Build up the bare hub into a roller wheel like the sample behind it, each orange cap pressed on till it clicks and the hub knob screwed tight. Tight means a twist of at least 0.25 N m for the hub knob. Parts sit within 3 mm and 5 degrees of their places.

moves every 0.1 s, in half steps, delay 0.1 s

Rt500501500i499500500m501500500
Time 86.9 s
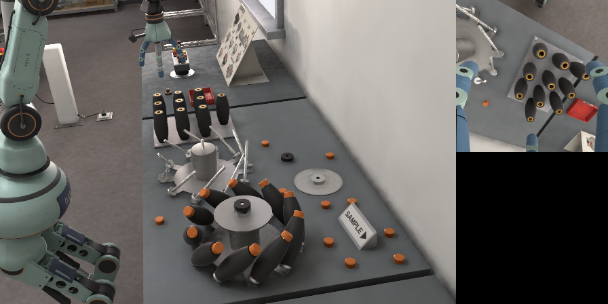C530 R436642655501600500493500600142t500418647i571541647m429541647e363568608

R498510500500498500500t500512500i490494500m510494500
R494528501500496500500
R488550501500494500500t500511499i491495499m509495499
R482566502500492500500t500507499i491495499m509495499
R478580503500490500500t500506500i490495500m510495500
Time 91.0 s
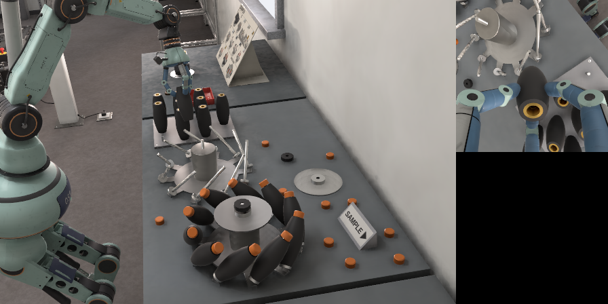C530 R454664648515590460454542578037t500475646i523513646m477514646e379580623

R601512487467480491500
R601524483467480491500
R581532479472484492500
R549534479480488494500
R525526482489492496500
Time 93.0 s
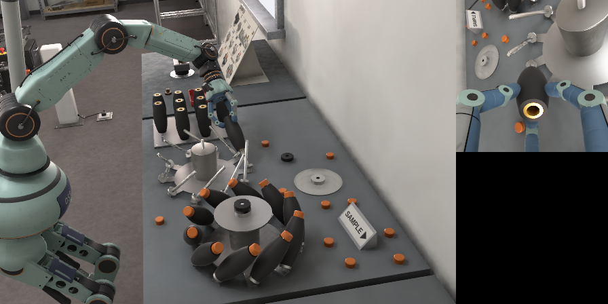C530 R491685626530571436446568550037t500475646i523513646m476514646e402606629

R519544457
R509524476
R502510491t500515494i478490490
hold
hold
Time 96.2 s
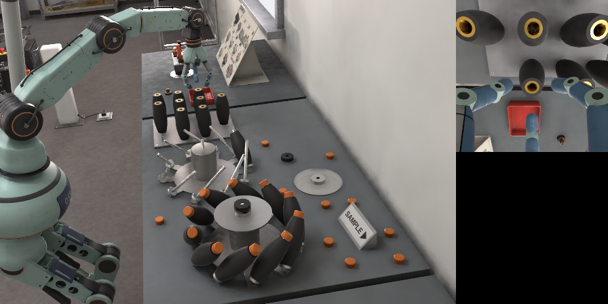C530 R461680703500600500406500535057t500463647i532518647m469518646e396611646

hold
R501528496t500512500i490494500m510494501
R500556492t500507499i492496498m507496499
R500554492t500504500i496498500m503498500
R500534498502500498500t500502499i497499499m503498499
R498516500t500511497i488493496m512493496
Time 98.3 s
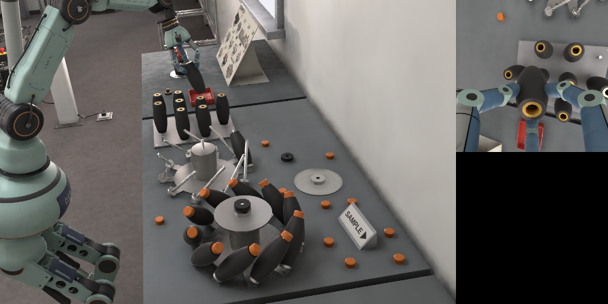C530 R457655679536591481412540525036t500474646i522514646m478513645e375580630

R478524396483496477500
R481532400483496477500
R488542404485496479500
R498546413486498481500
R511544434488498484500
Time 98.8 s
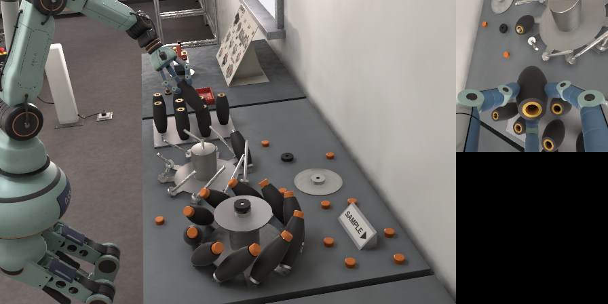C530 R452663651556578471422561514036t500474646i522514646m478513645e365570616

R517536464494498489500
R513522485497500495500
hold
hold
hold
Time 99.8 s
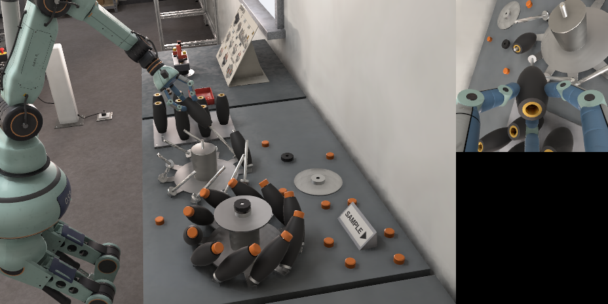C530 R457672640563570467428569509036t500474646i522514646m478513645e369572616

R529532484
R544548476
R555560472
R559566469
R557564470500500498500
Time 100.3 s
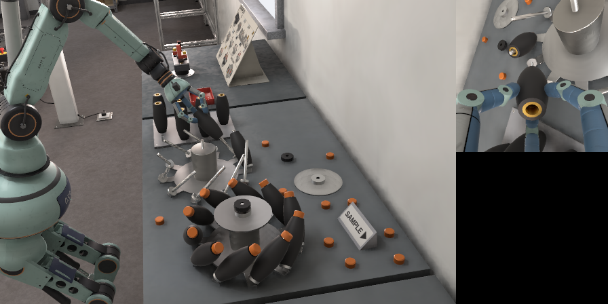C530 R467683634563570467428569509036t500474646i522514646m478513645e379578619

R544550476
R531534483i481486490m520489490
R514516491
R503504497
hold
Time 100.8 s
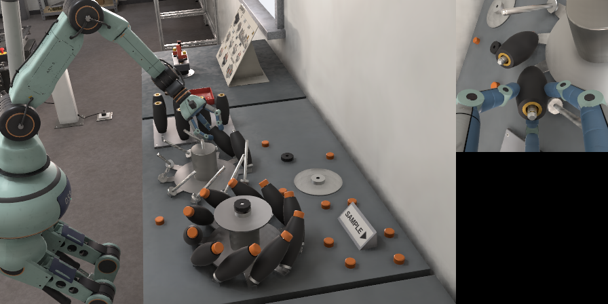C530 R478696629563570467428569509036t500474646i523513646m478513645e389586621

hold
Rt500508497i489493496m510494496
R500498500t500499500i499500500m501500500
R498498500t500498500i502501500m498501500
R497496503t500496500i503502500m497502500
R485482507500502500500t500492500i507503500m493504500
R470466514502506502500i507503500m493504500
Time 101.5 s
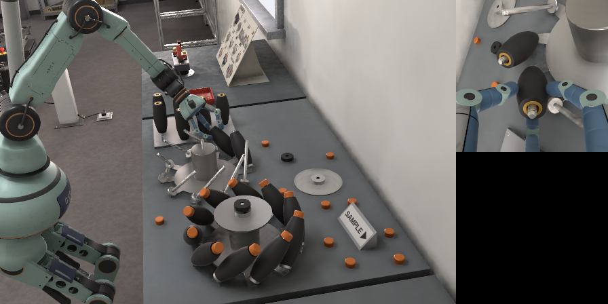C530 R477695629564570466429569509043t500471646i525515646m475515646e389586621

R456450524509516502500
R447440532513524503500m497501500
R444436534517530504500t500499501
R446442536518532506500m500500501
R453452549518534506500
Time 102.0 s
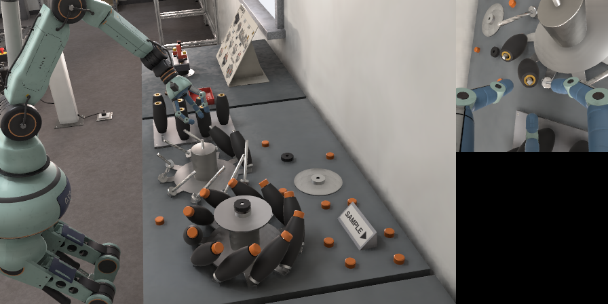C530 R465681636557574464430567527056t500464646i532518646m469518646e378578619

R461466559518534506500
R471478567518532506500
R478484570518532506500
R482486569518534506500
R486488568518534506500
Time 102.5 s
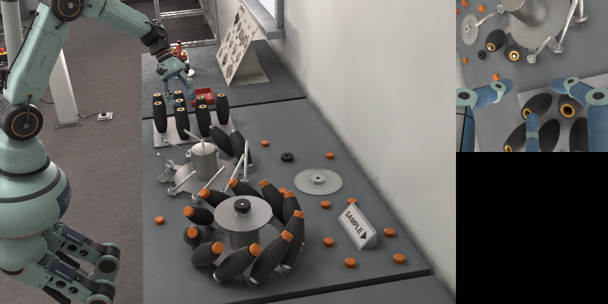C530 R455672651541583462440556558057t500464647i532518646m469519647e375577624

R487488564518532506500
R487488562518530506500
R486490560519530504500
R486492558517532504500
R487492556517532504500
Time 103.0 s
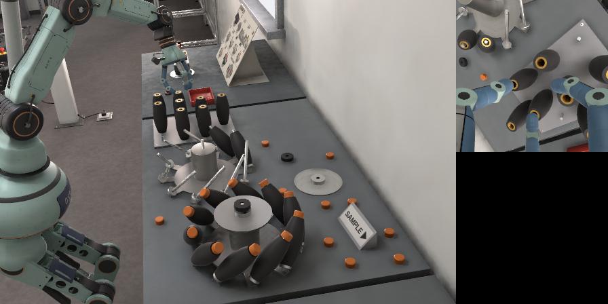C530 R449669671524592468462539584057t500464647i532518646m469519647e378582631

R487492556520532506500
R487494552520530506500
R487496552517532504500
R487502552517532504500
R488506550517532504500
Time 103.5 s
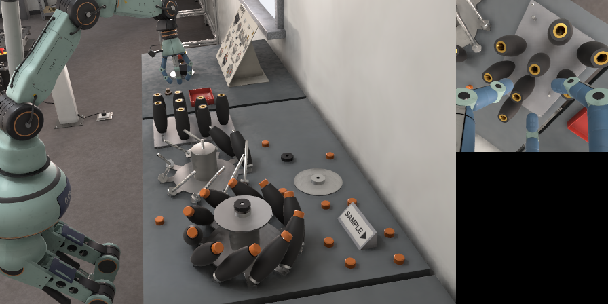C530 R445668687511597479489522597057t500464647i532518646m469519647e381587637

R487514546520532506500
R488522541520530506500
R492532530517530504500
R494538518517530504500
R496536509515524503500
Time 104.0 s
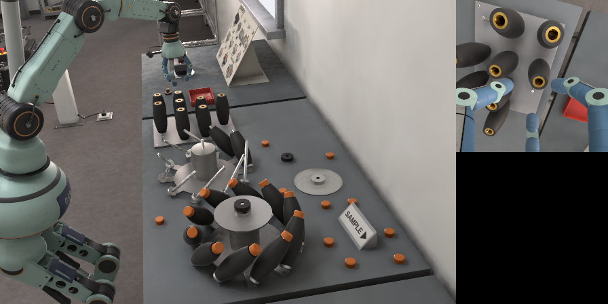C530 R442674698502600493517506598057t500464647i532518646m469519647e383591640

R498530502511516502500
R500518500504508501500
hold
hold
hold
R498530502502498500500t500511500i490495501m510494500
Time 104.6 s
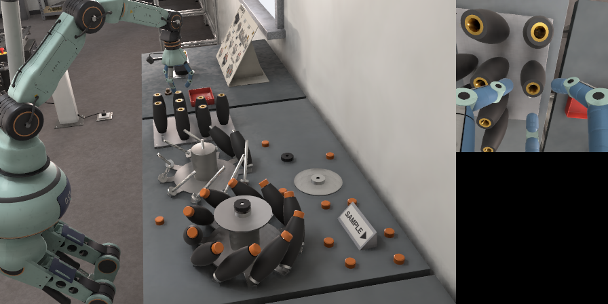C530 R441679699500600500528500596057t500464647i532518646m469519647e384591639

R497560505
R498558502t500502499i499500500m502498499
R500538500t500508497i491494496m510494496
R500518498t500515494i483490492m518489492
Rt500521492i476486488m524486488
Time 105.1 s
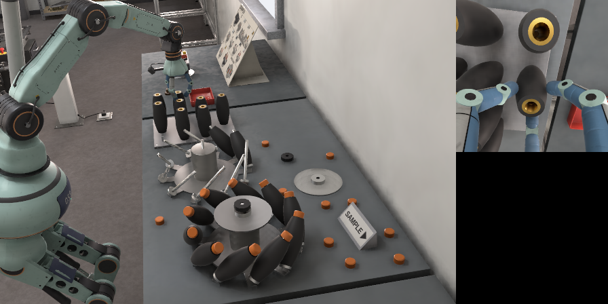C530 R441689699500600500527500596042t500471647i525515647m476514647e386594641

Rt500524490i474485486m527483485
R500500502t500522491i476486487m526483486
R500480502t500521491i478487488m524484487
R500454500504502499500t500518493i481489491m521486490
R499422496509508496500t500514495i486491494m516489492
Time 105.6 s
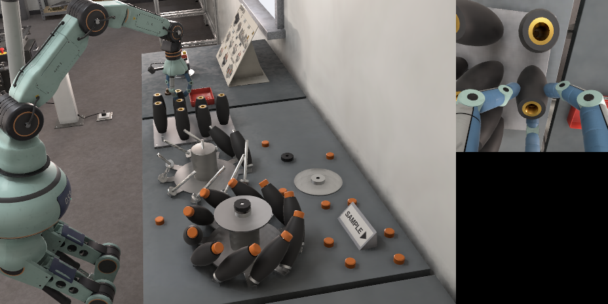C530 R441688699500600501527499596035t500474646i522513645m478514646e386594641

R496400491515514493500i485491493m517488492
R492400473518516490500t500515494i484490492m518487491
R490408453519516492500i484491493
R485424432517516492500t500515495i485491494m516488492
R480440416517518492500t500514495i486492494
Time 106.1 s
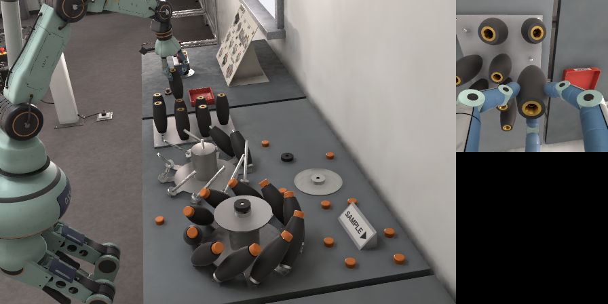C530 R440665694508599514538484591036t500474646i522513646m478514646e376579627

R476458405517516492500m515489493
R476470399517516492500t500513495i487493494m514489493
R476480399517516492500t500512496i488493495m513490494
R476488397517516492500t500511496i489494495m512490494
R474494395515516493500i490494496m512490495
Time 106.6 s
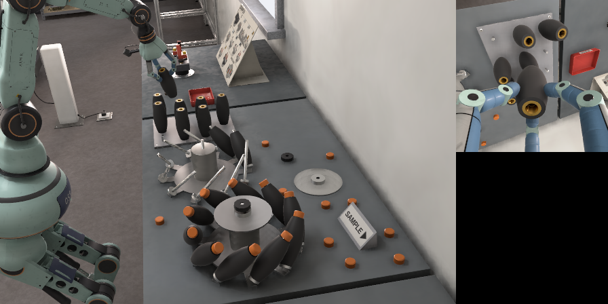C530 R434654669519594528549466580036t500474647i522513646m477514646e356565604

R474500397515516493500m511491495
R476504399515516493500t500511496
R476508395515516493500t500510496i491495496
R476512399515514493500m511491495
R476514397515514493500
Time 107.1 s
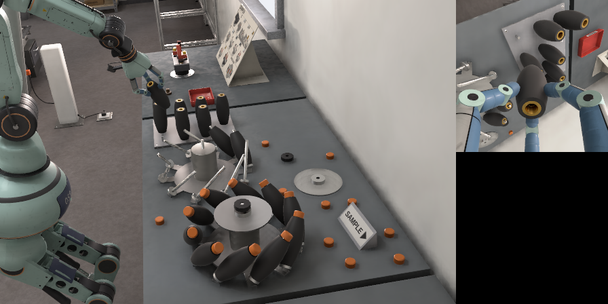C530 R428655640530587539557450565036t500473647i522513646m477513647e335561594

R476518397515516493500
R476522399515516493500t500511496i490494496m513490494
R479526402515514493500
R481530402515514493500
R488536413513514493500
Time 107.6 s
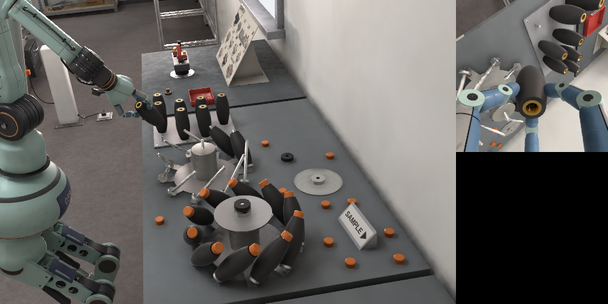C530 R421661609544576547561436547036t500473647i522513646m477513647e328561601

R493540428511512494500
R501538459507508496500
R510532488506504499500
R508518500502502500500
hold
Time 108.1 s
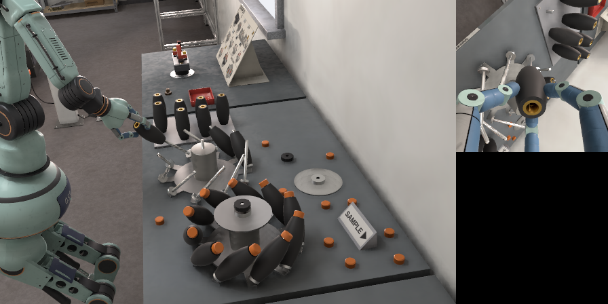C530 R422670597551570550562430536036t500473647i521513646m477513647e342561599

hold
hold
hold
R503506503505498497500
R505512505509496494500
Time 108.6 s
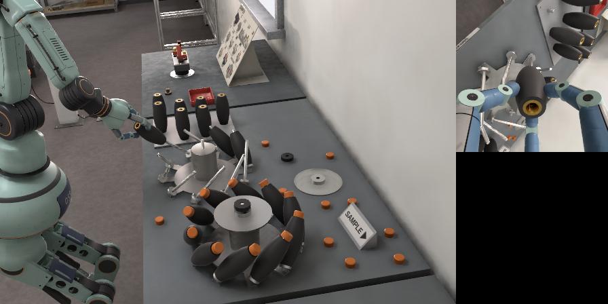C530 R422670597551570550561430536036t500473647i521513646m477513647e342561599

R508514507507498496500i492494496m512490494
R510516510
R518524517
R526534525
R536550533
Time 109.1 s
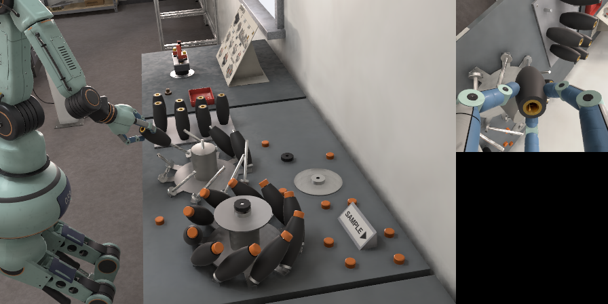C530 R425676601552567553560427534036t500473647i521513646m477513647e350563594

R543560540
R546566545m513490493
R542562542
R531548532
R521532524t499512496m513490494
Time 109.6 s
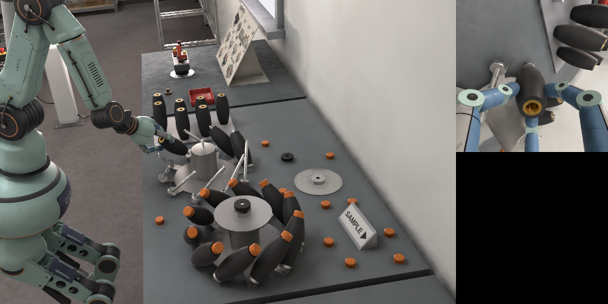C530 R436691611551567554560427534036t500473647i521513646m477513646e371570590

R511516512m514490494
Rt499512496i491494496m514489493
Rt499512496m514490494
hold
Rt499509497i494495498m510492496
Rt500503499i498498499m504497499
Rt500499500i501500500m499500500
R498498500t500497500i503501500m497501500
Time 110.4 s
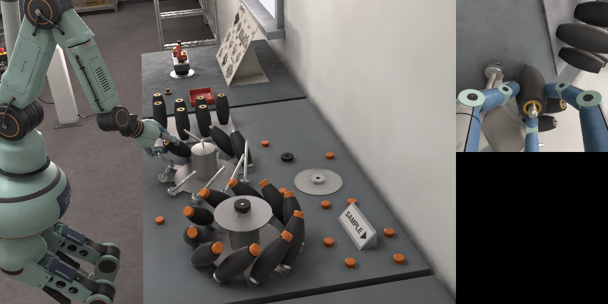C530 R439695614552567554559427533037t500473647i522513646m476513647e376573590

R497496497t500495500i504502500m496502500
R490484490t500491500i509505500m492505499
R480470484498500502500t500493500m494504500
R478456484493500506500
R482446494488500511500m499501500
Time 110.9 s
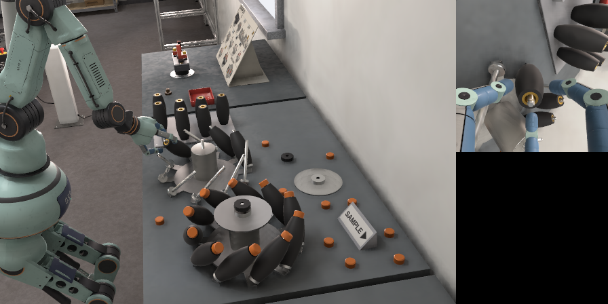C530 R436691611551568553560428534055t500464647i530518646m468518647e372571590

R489444525487498515500i501500501
R495446554483498518500
R496458577481500518500
R497468591481500518500
R495478593483500518500
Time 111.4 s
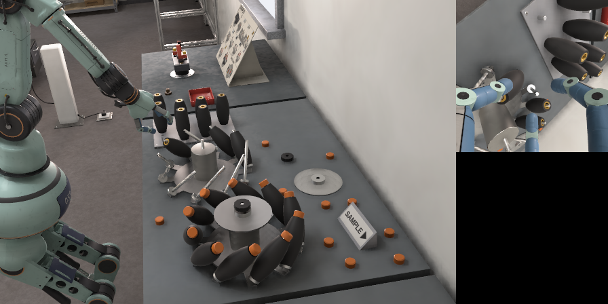C530 R433678624540582541570444544057t500463647i532518647m468518647e351563597

R493484591485500517500
R491488594485500517500
R490492598483502518500
R489496601481502516500
R486500599481500516500
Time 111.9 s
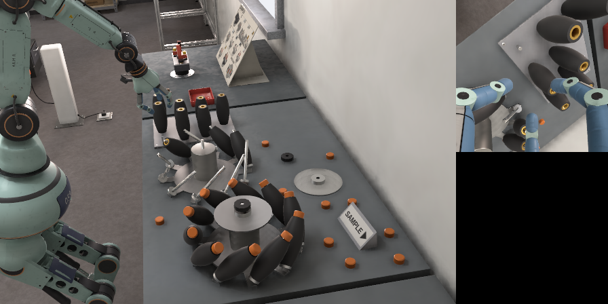C530 R431674647527592529577461551057t500463647i531518647m468518647e352563600

R485502601483500518500
R484504599485502517500
R484506599485500517500
R483508602483500518500
R482510598485500515500
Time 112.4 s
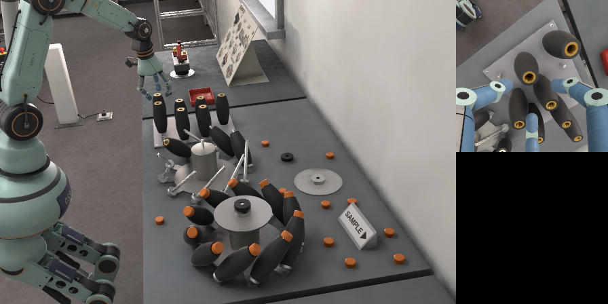C530 R426675677511599511582485556057t500463647i531518647m468518647e365570615

R481514594487500515500
R485516573490500512500
R491518545493500508500
R496512519
R499506504
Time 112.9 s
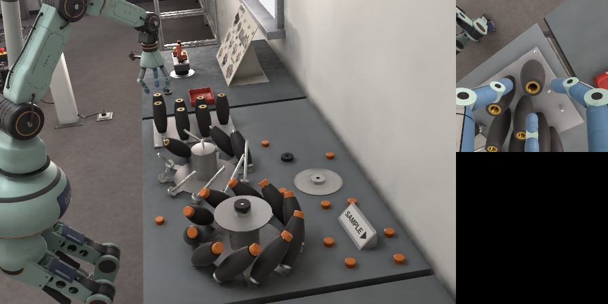C530 R421679696500600499583500556057t500463647i531518647m468518647e373580633

hold
hold
R502530500t500503500i497498500m503499500
R502558500t500509500i493496500m508496500
R502556500t500507498i491495497m509495497
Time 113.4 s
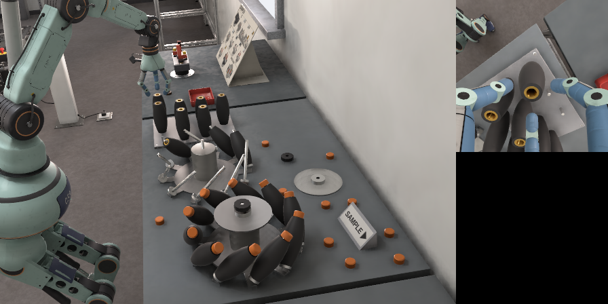C530 R421684697500600500583500556054t500465647i530517647m469518647e374581634

R500536500t500504500i496498500m504498500
R500518500t500505500i496498500m504497500
Rt500500501m502499501
Rt500502499i497498499m502498499
R500496500t500510496i487492494m513492494
R500478500t500519492i478487488m522487488
